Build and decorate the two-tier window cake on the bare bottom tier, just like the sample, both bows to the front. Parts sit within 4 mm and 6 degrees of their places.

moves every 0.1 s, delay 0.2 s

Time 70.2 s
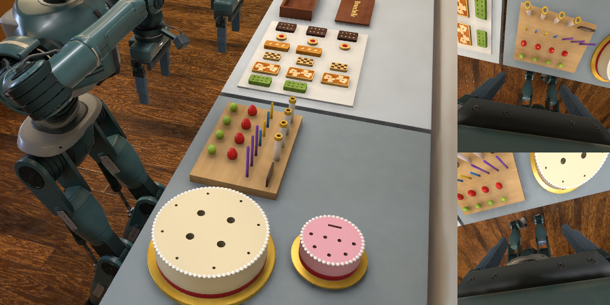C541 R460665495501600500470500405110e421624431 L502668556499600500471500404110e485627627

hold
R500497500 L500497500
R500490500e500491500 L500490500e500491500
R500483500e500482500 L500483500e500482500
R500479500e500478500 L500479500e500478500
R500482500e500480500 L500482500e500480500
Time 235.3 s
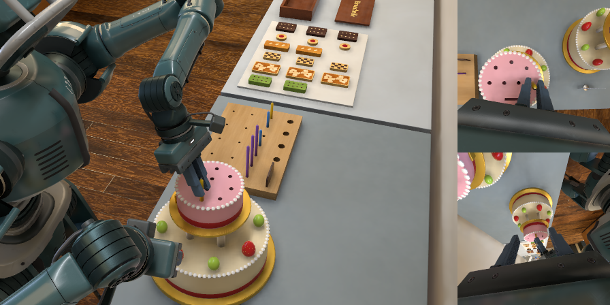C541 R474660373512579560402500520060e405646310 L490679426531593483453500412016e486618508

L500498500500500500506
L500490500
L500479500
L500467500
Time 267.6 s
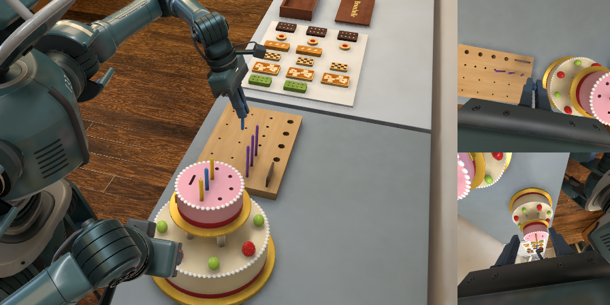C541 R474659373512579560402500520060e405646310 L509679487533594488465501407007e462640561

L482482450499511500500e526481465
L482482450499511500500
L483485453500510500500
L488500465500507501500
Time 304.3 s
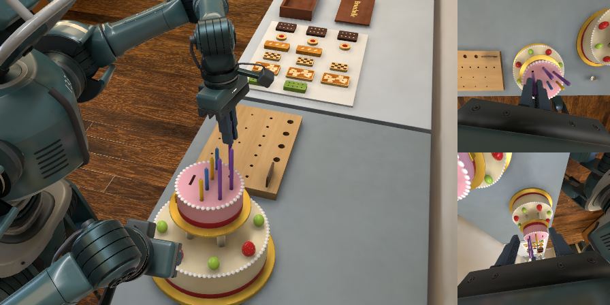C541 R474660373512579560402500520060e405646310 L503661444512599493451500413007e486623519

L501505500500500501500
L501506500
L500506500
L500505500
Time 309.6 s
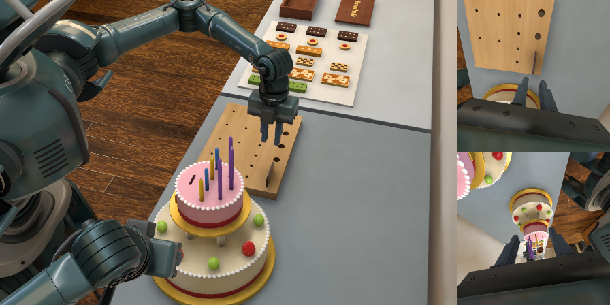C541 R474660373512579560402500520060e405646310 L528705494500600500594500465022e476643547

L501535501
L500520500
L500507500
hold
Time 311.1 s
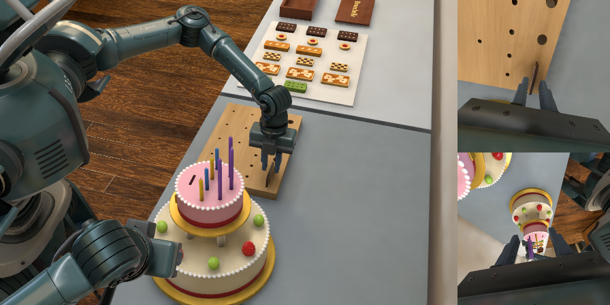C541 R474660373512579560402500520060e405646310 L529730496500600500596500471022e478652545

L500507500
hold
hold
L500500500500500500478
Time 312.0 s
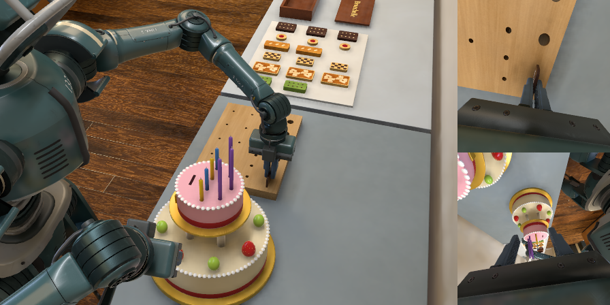C541 R474660373512579560402500520060e405646310 L529734496500600500596500471005e478655545

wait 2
L500491500
L500482500
L500472500
L500465500
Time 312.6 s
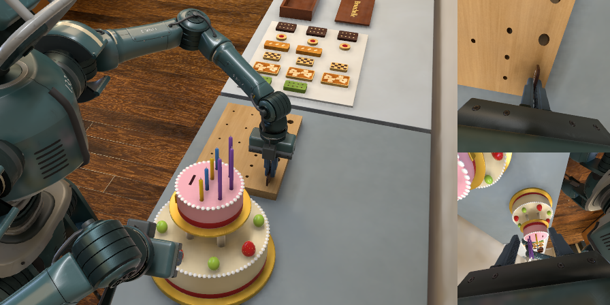C541 R474660373512579560402500520060e405646310 L529732496500600500596500471004e478654545

L500456500
L499449499
L496446496e498478502
L494446493501500500500e499476499
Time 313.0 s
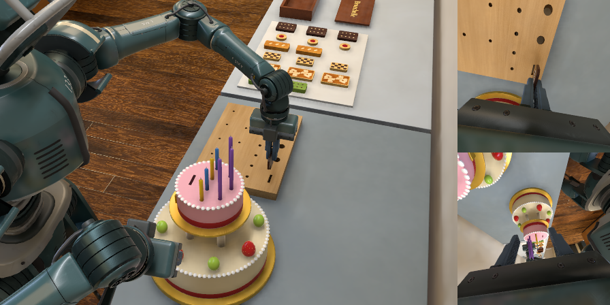C541 R474660373512579560402500520060e405646310 L529715496500600499596500471004e477649547

L490448489
L487451484501500500500
L483453480501500500500
L480456476502500500500
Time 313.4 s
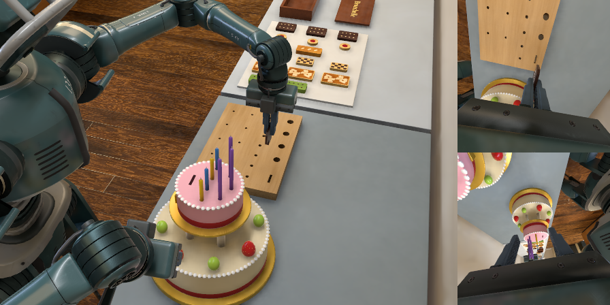C541 R474660373512579560402500520060e405647310 L525692492501600500596499471004e476640548

L476461472
L474465468502500500500
L471470466502500500500
L469474464502500500500e508479477
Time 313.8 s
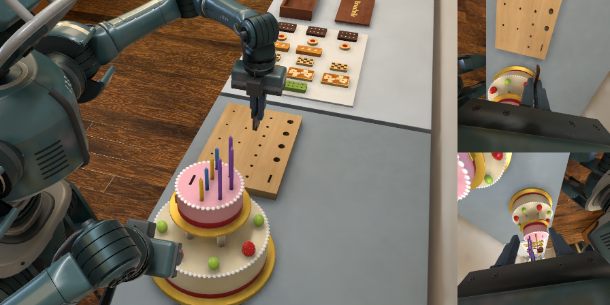C541 R474660373512579560402500520060e405647310 L516674481501600503596500471004e477632543

L468477462502500500500e508478474
L467480461502501499500e507479471
L467482461502501499500e506481468
L467484461502500500500e505481465
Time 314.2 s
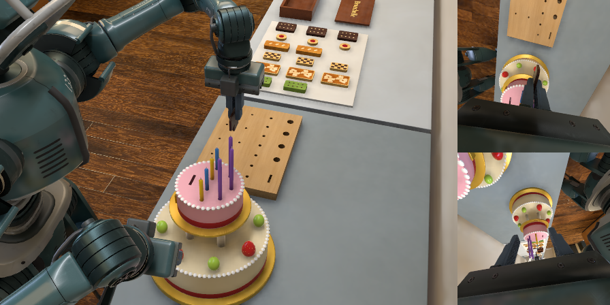C541 R474659373512579560402500520060e405646310 L503663465502600506596500471004e481623533

L467492461502500500500
L468504462502500500500
L474523470
L482539479501500500500
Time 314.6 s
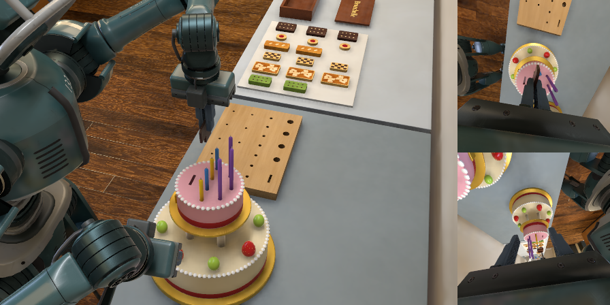C541 R474660373512579560402500520060e405646310 L489658448503599510595500470004e483615518

L491541490
L497532496
L499518499
hold
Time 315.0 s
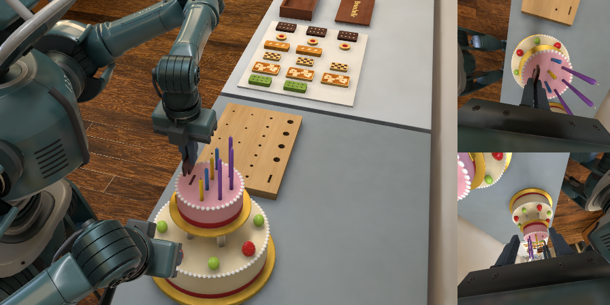C541 R474660373512579560402500520060e405646310 L483673440504599512596500470004e487618508

hold
hold
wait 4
L501501501
L501504501
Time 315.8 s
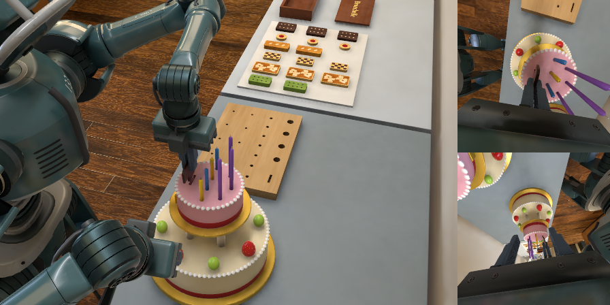C541 R474660373512579560402500520060e405646310 L482675440504599512596500470004e488620508

L501506501
L501505500
L501504500
L500503499
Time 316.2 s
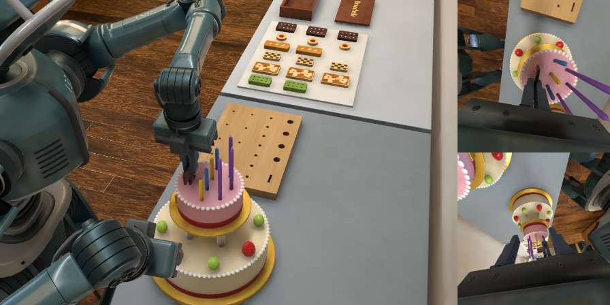C541 R474660373512579560402500520060e405646310 L483677441503599512596500470004e488621508

L499502499499500501500
L500502500495500502500
L501503502492500503500e499505518
L501504503492500503500
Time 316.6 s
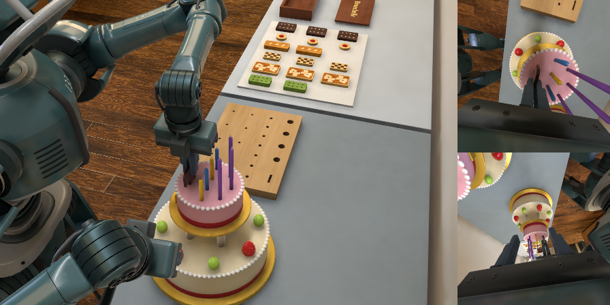C541 R474660373512579560402500520060e405646310 L483678440503599510596501470004e488622508

L500504502495500502500
L500505500
L500505500499500500500
L500506500
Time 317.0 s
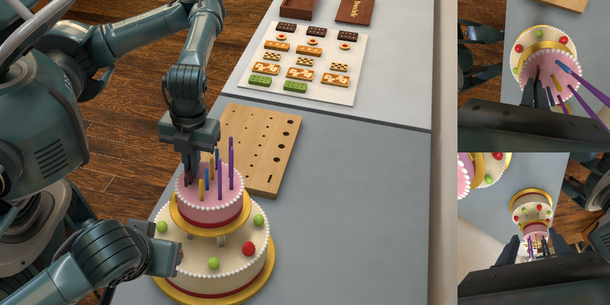C541 R474660373512579560402500520060e405646310 L483680441499600501595501470004e488624515

L500506501
hold
L500501500
hold
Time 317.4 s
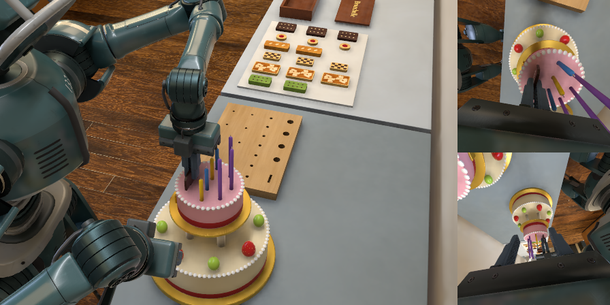C541 R474660373512579560402500520060e405646310 L483682441499600500596501470004e488626515

hold
hold
hold
hold
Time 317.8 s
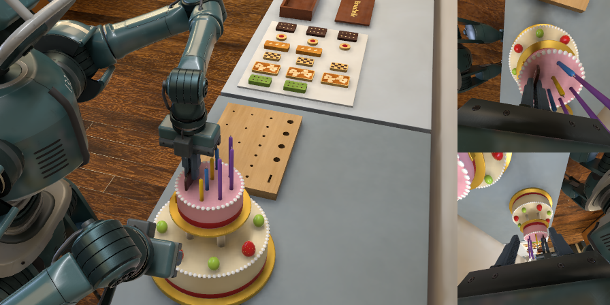C541 R474660373512579560402500520060e405646310 L483683441499600500596501470004e488626515

hold
hold
L500500500500500500510
L500500500500500500509
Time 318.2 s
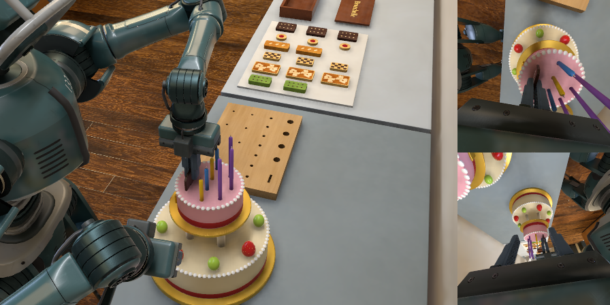C541 R474660373512579560402500520060e405646310 L483683441499600500596501470004e488626515

hold
hold
L500499500500500500506
L500492500
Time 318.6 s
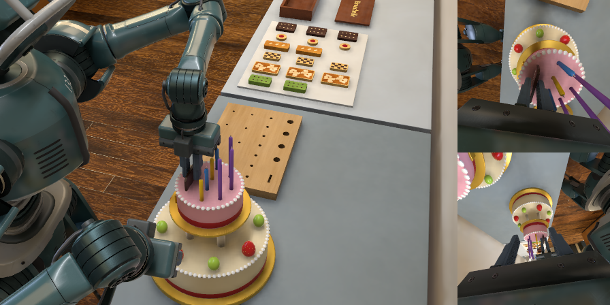C541 R474660373512579560402500520060e405646310 L483683441499600500596501470013e488626515

L500482500
L500470500
L501462500
L507466509
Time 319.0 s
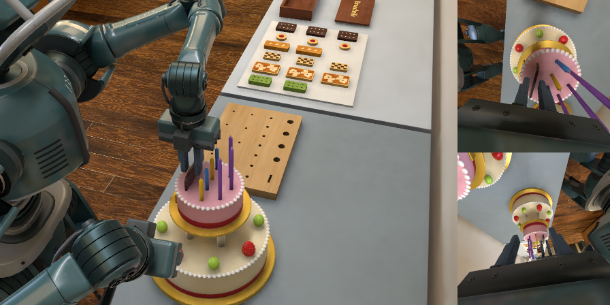C541 R474660373512579560402500520060e405646310 L483677441499600500596501470019e488624515

L515476520
L524490531
L529503538500500500540
L532511541501500500540e491512534
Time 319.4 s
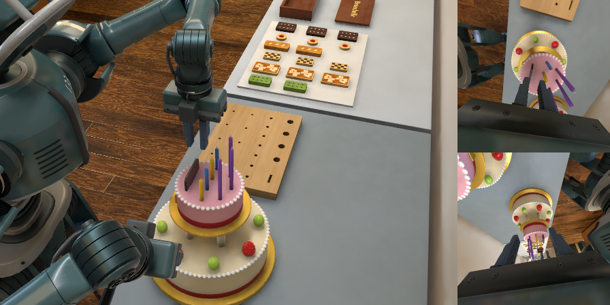C541 R474660373512579560402500520060e405646310 L487664447499600500595500470019e485620519

L532512541501500500540
L532511540500500499540
L531512540500500499540
L532512541501500500533
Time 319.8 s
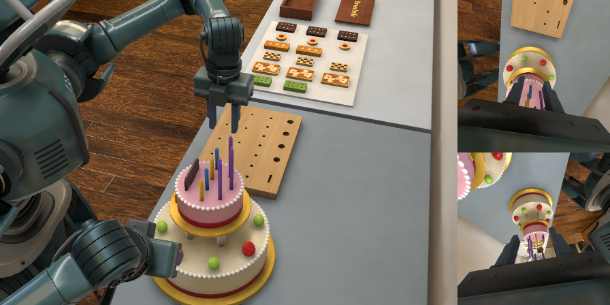C541 R474660373512579560402500520060e405646310 L501669464499600500595501470042e481625533

L532511541501500500500
L532509541
L531507540e491505514
L526504534
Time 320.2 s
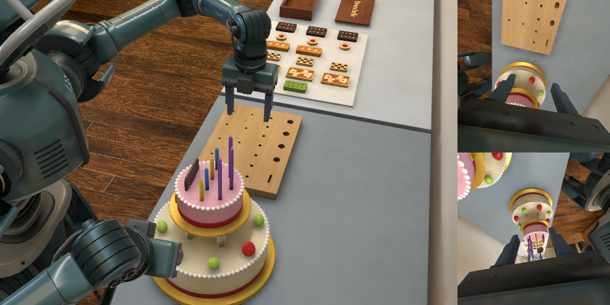C541 R474660373512579560402500520060e405646310 L514673482499600500595501470078e477631543

L521501527
L512501516
hold
hold
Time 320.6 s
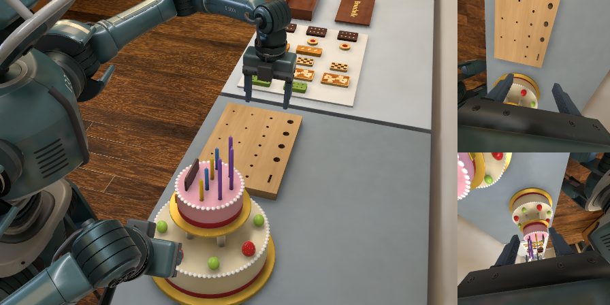C541 R474660373512579560402500520060e405646310 L524675496499600500595501470080e474633548

L500499499
hold
hold
L500500500
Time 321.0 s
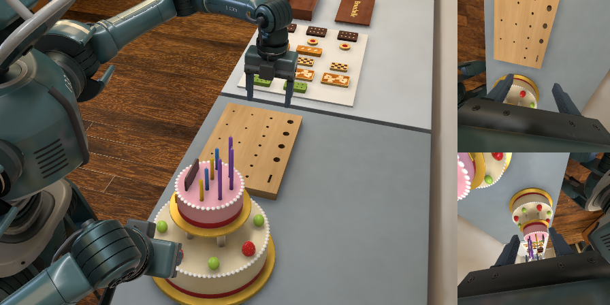C541 R474660373512579560402500520060e405646310 L525675496499600500595501470080e474633548

hold
hold
hold
hold
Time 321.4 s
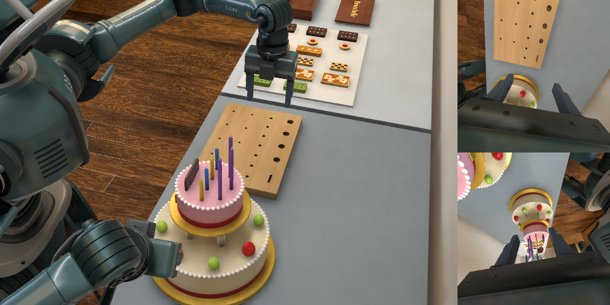C541 R474660373512579560402500520060e405646310 L525675496499600500595501470080e474633548

hold
hold
hold
hold
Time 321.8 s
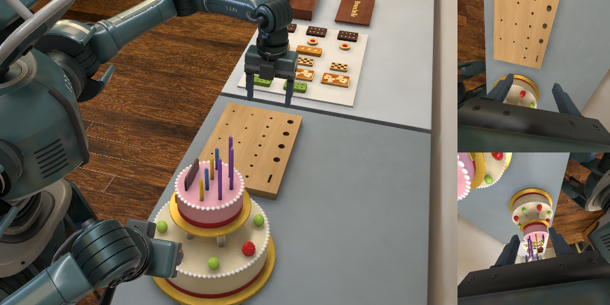C541 R474660373512579560402500520060e405646310 L525675496499600500595501470080e474633548

done
